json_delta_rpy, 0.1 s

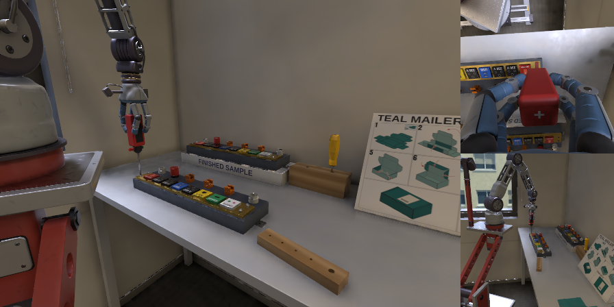R 608 -206 213, 1 2 -100, 89 45 2, 34, tips 19 -24 145, 18 26 145, -18 25 145, -18 -23 144. Camera -221 -188 324, 88 -39 -25, -41 -91 -1

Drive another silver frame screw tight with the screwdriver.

{"arm": {"grip": 0.16}}
